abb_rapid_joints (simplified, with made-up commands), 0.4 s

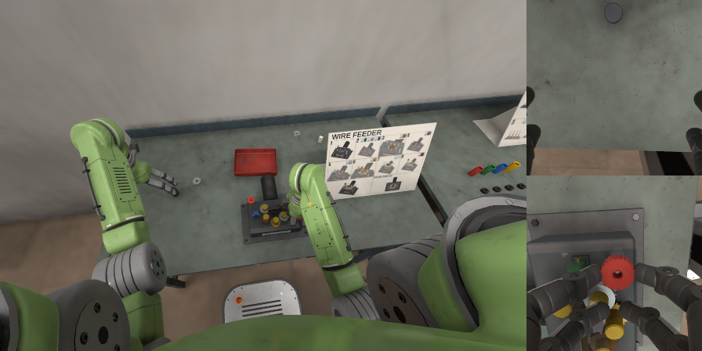R joints -9 -50 72 84 130 134 -39, 352 -156 124, 0 0 -100, -100 4 0, 21, tips 18 -15 145, 18 22 146, -18 11 147, -18 -12 147. L joints 16 -22 90 44 121 147 -165, 468 310 221, 0 0 -100, 0 -100 0, 126, tips 18 74 147, 18 -74 147, -18 -74 147, -18 74 147. Torso joints 841. Base. Head -8 58. Camera 102 -10 824, 52 -7 -85, -14 -99 0
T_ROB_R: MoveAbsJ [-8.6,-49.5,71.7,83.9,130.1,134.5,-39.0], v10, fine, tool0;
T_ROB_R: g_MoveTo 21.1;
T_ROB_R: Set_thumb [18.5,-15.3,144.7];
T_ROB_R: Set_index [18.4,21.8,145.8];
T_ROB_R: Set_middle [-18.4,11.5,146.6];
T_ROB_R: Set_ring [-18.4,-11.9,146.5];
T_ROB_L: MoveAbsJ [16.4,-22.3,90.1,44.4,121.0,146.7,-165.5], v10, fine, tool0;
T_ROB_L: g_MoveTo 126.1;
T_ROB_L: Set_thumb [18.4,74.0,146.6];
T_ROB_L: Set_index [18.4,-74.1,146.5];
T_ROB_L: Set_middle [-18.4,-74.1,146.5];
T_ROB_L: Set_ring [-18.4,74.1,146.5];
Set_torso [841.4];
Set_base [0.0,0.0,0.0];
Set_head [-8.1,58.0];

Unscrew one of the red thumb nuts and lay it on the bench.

T_ROB_R: MoveAbsJ [-9.0,-52.7,74.1,83.6,131.5,132.3,-54.9], v40, fine, tool0;
T_ROB_R: g_MoveTo 6.2;
T_ROB_R: Set_thumb [18.3,-3.3,139.7];
T_ROB_R: Set_index [18.4,12.2,143.7];
T_ROB_R: Set_middle [-18.4,12.2,146.8];
T_ROB_R: Set_ring [-18.4,-11.9,146.6];
T_ROB_L: MoveAbsJ [16.4,-22.4,90.1,44.4,121.0,146.7,-165.5], v10, fine, tool0;
Set_base [0.1,0.0,0.0];
Set_head [-8.2,57.8];
